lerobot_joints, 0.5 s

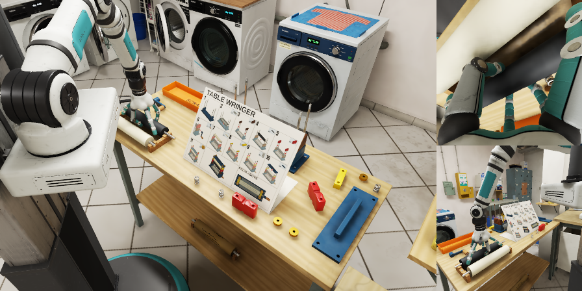R joints -78 65 87 0 27 37, 173 550 37, 0 1 -100, 75 66 1, 57, tips 0 -27 146, 110 -36 130, 24 33 150, -24 34 150, -112 -36 129. Torso joints 874. Base. Camera 359 -593 879, 9 74 -67, 99 -13 -1
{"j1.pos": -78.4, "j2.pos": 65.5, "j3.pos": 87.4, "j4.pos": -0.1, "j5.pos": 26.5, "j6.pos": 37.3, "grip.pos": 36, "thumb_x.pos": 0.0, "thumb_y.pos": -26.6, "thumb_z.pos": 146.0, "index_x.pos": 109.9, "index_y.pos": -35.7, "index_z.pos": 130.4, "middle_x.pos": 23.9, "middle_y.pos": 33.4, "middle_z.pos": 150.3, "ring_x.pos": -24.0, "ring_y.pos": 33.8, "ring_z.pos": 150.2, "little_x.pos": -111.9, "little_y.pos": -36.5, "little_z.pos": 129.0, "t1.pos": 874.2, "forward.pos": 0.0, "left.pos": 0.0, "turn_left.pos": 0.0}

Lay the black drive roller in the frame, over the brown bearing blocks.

{"j1.pos": -77.4, "j2.pos": 57.2, "j3.pos": 93.9, "j4.pos": -0.1, "j5.pos": 28.5, "j6.pos": 36.7, "grip.pos": 27, "thumb_x.pos": 0.0, "thumb_y.pos": -16.3, "thumb_z.pos": 140.8, "index_x.pos": 111.5, "index_y.pos": -36.3, "index_z.pos": 128.8, "middle_x.pos": 18.3, "middle_y.pos": 25.6, "middle_z.pos": 148.0, "ring_x.pos": -18.0, "ring_y.pos": 24.5, "ring_z.pos": 147.3, "little_x.pos": -111.1, "little_y.pos": -36.6, "little_z.pos": 129.2, "t1.pos": 874.4, "forward.pos": 0.0, "left.pos": 0.0, "turn_left.pos": 0.0}
